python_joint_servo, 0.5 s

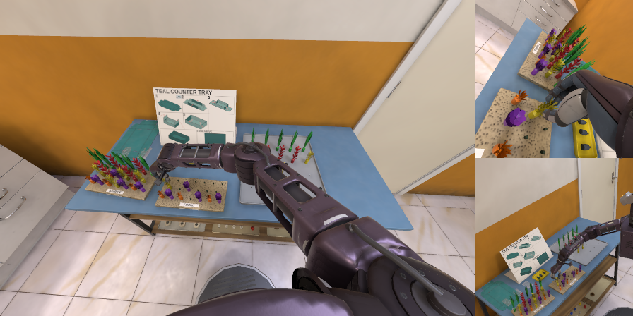R joints 71 -5 -94 59 63 -43 18, 527 206 100, 0 0 -100, 58 82 0, 13, tips 13 26 104, 20 51 105, 5 52 105, -9 36 47, -19 35 43. Torso joints 730. Base. Head -12 50. Camera 127 -16 647, 63 -13 -77, -20 -98 0
arm.servo_j([1.234, -0.096, -1.646, 1.036, 1.108, -0.743, 0.317])
arm.gripper.move(0.013)
arm.move_thumb(0.013, 0.026, 0.104)
arm.move_index(0.020, 0.051, 0.105)
arm.move_middle(0.005, 0.052, 0.105)
arm.move_ring(-0.009, 0.036, 0.047)
arm.move_little(-0.019, 0.035, 0.043)
torso.move(0.730)
base.move(0.000, 0.000, 0.000)
head.move(-0.203, 0.872)

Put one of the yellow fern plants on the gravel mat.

arm.servo_j([1.226, -0.098, -1.647, 1.026, 1.107, -0.736, 0.310])
arm.gripper.move(0.000)
arm.move_thumb(0.013, 0.032, 0.102)
arm.move_index(0.020, 0.047, 0.104)
arm.move_middle(0.005, 0.050, 0.104)
arm.move_ring(-0.009, 0.035, 0.047)
arm.move_little(-0.018, 0.035, 0.043)
